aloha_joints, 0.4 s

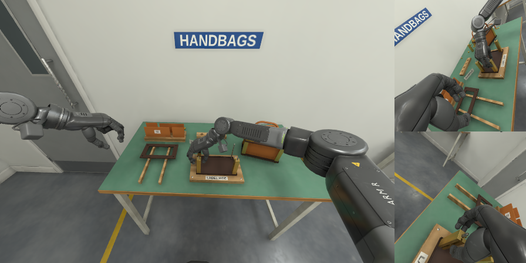R joints 89 20 -100 74 119 -51 -49, 508 19 914, -1 0 -100, -1 100 0, 32, tips 15 23 125, 23 70 125, 6 70 126, -10 39 63, -22 39 57. L joints 127 84 -110 113 113 -57 -18, 422 313 1101, 12 -13 -98, -70 69 -17, 30, tips 15 -24 124, 24 -70 125, 6 -69 125, -10 -40 66, -21 -39 59. Torso joints 304. Base. Camera 96 6 1408, 79 4 -61, 4 -100 0
[2.209, 1.461, -1.915, 1.970, 1.968, -0.996, -0.313, 0.31, 0.015, -0.024, 0.124, 0.024, -0.070, 0.125, 0.006, -0.069, 0.125, -0.010, -0.040, 0.066, -0.021, -0.039, 0.059, 1.561, 0.348, -1.748, 1.287, 2.081, -0.894, -0.854, 0.33, 0.015, 0.023, 0.125, 0.023, 0.070, 0.125, 0.006, 0.070, 0.126, -0.010, 0.039, 0.063, -0.022, 0.039, 0.057, 0.304, 0.000, 0.000, 0.000]

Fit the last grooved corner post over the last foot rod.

[2.210, 1.461, -1.915, 1.970, 1.967, -0.996, -0.313, 0.32, 0.015, -0.024, 0.124, 0.024, -0.070, 0.125, 0.006, -0.069, 0.125, -0.010, -0.040, 0.066, -0.021, -0.039, 0.059, 1.572, 0.351, -1.744, 1.292, 2.083, -0.903, -0.846, 0.32, 0.015, 0.024, 0.124, 0.023, 0.070, 0.125, 0.006, 0.070, 0.126, -0.010, 0.040, 0.065, -0.021, 0.039, 0.060, 0.304, 0.000, 0.000, 0.000]
